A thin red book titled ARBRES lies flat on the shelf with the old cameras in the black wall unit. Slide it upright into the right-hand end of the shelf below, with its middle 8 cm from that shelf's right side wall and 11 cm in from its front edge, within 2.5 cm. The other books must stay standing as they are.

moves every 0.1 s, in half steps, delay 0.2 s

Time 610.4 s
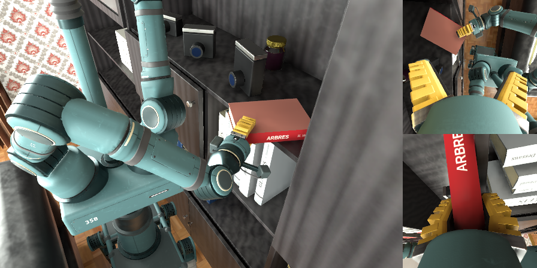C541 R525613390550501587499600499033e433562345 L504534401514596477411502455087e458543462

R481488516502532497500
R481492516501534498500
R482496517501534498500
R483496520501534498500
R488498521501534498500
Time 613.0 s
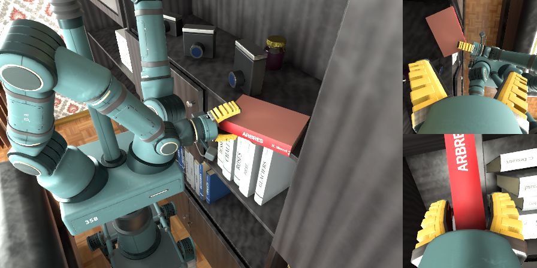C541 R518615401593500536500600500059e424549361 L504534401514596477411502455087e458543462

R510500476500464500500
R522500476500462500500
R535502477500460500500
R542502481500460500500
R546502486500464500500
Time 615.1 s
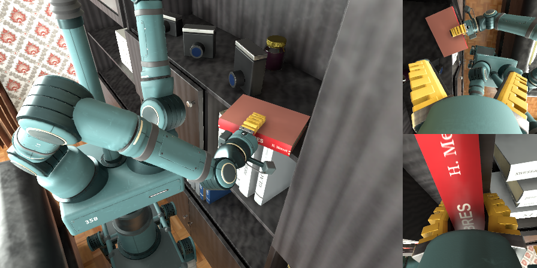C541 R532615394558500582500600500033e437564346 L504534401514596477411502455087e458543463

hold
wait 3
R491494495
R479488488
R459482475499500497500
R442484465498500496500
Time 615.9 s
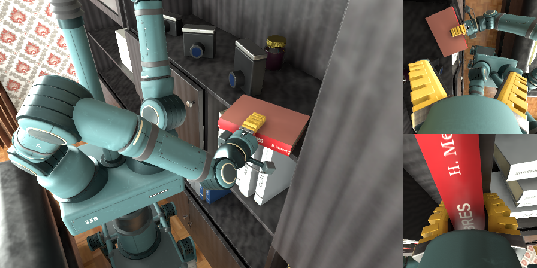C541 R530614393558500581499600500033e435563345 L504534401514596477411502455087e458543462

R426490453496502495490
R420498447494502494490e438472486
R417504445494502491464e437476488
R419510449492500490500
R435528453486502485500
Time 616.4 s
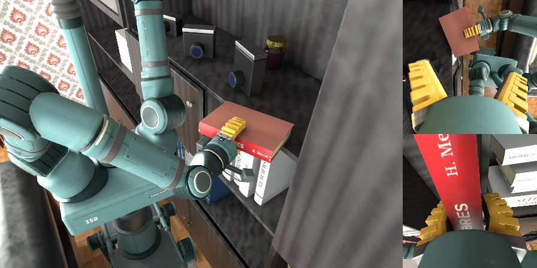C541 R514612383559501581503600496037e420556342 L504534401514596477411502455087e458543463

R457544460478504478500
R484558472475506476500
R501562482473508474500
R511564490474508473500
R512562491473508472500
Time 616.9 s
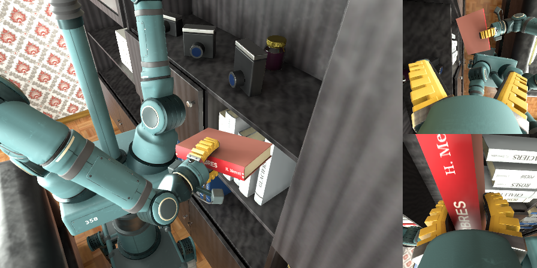C541 R503624372564505577520595477038e416558336 L504534401514596477411502455087e458543462

R512560491473508472500
R512558491473508475500
R514560492473508474500
R514560492474506473500e537538485
R512560491473508472500
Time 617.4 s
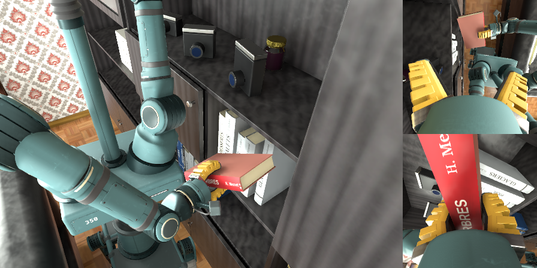C541 R506638370570507572537582456034e424567331 L504534401514596477411502455087e458543462

R512558491473508472500
R512558491473508475500
R512560491472508473500
R512558491472508473500
R512558491474508473500
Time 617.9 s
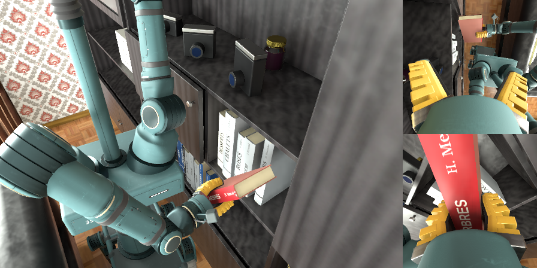C541 R509654368576506565550558436034e433579327 L504534401514596477411502455087e458543462

R511560493474506473500
R512560491474508473500
R512562491473508474500e532560494
R512562491472508473500e533564496
R513558494475506476500e528562496
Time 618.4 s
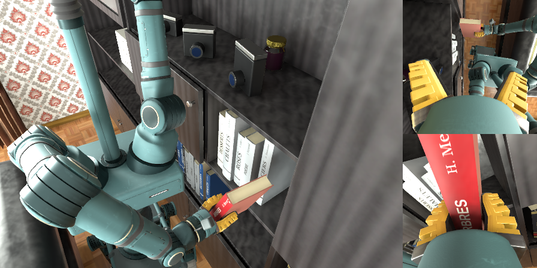C541 R513671365581502558556525421034e441594323 L504534401514596477411502455087e458543462

R511552493478506478500e522558495
R509540494484506483500
R505524496490504489500
R503510499
hold
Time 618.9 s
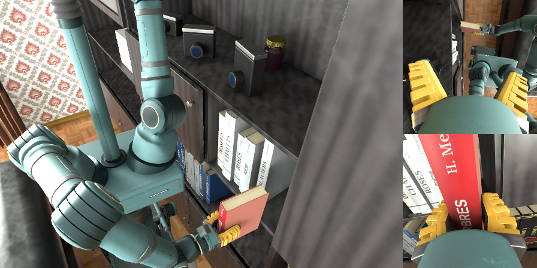C541 R516683364584498554554501416034e446606322 L504534401514596477411502455087e458543463

hold
R500498500
hold
R505498503499496497500
R514498508499492497500
R531496521502484497500
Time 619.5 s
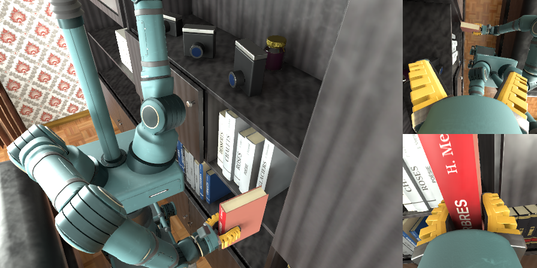C541 R516684364583497555555500417034e446607322 L504534401514596477411502455087e458543463

R549496535502480497500
R563498543501486498500
R571498545e541518541
R571500545e540518543
R573500546
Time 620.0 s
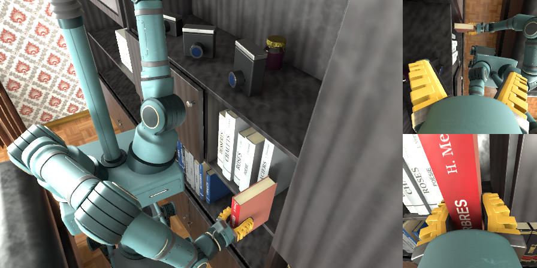C541 R529683372577496564564500423034e454611329 L504534401514596477411502455087e458543463

R573500546
R573500546
R567500543
R562500540
R550502533e526522539
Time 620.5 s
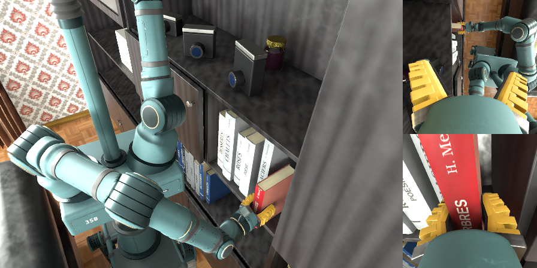C541 R549684385577496564564500423034e462617340 L504534401514596477411502455087e458543462

R542502528501500498500
R532504520
R527508517
R516512508
R505512503
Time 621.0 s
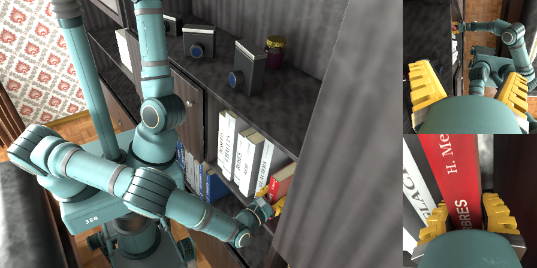C541 R558685391577496564564500423034e467623348 L504534401514596477411502455087e458543463

hold
R498506499
hold
hold
R498506499500500500519
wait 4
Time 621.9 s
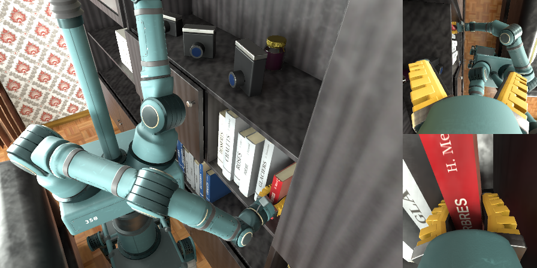C541 R559686392577495564564500423034e468624349 L504534401514596477411502455087e458543463

R498504499
R496502500
R489500495
R481500489
R469498479
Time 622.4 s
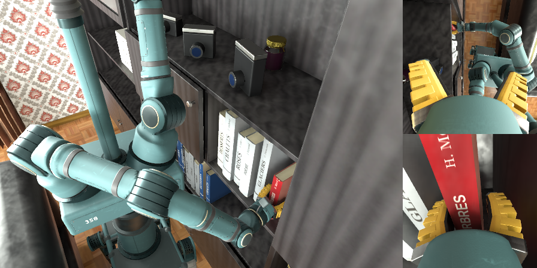C541 R558687391577495564564500423050e467624348 L504534401514596477411502455087e458543463

R458498472
R453496469
R452498471e482476472
R443498463
R434500458500498500536
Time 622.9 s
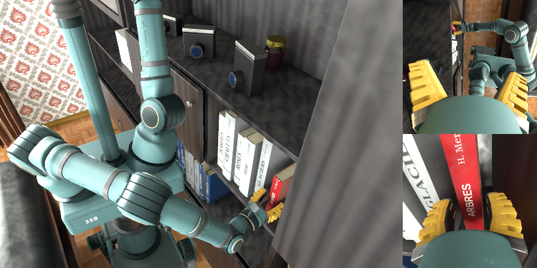C541 R549686385577496564564500423051e463619341 L504534401514596477411502455087e458543463

R427500451
R426500453500500500500
R427500454e468476464
R436500459
R455500470
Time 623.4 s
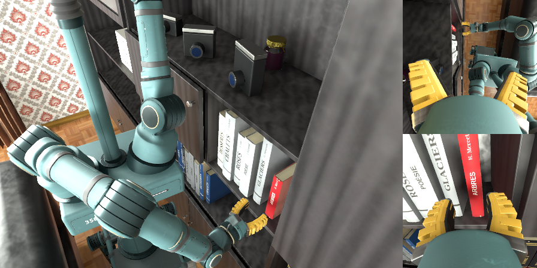C541 R531686374577496564564500423068e455613330 L504534401514596477411502455087e458543462

R471500482
R486500492
hold
hold
hold
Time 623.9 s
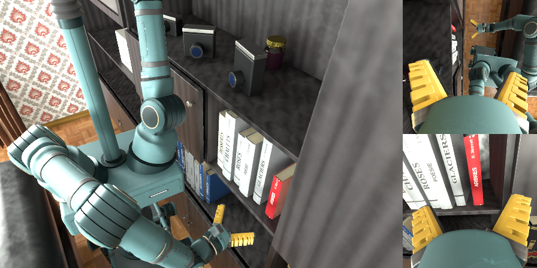C541 R523686369577496564564500423087e451611326 L504534401514596477411502455087e458543463

hold
hold
hold
hold
hold
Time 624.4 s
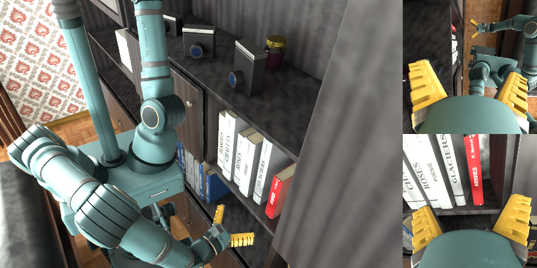C541 R523686369577496564564500423087e451612326 L504534401514596477411502455087e458543462

hold
hold
hold
hold
hold
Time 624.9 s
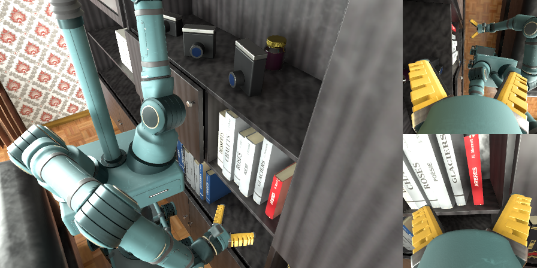C541 R523686369577496564564500423087e451612326 L504534401514596477411502455087e458543462

done
